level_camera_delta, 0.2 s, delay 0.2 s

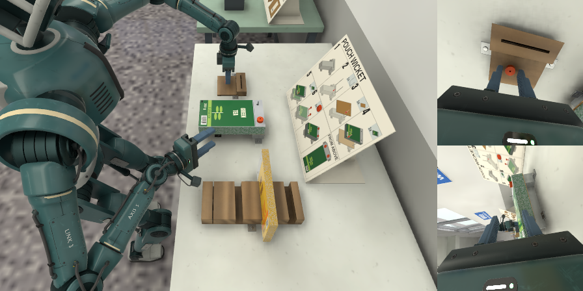R -29 649 507, 72 8 69, -1 99 -11, 50. L 34 729 890, 0 100 0, -1 0 -100, 32. Base. Camera 762, -1 80 59, 100 1 0

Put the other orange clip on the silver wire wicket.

R500500500500500500500 L499509500
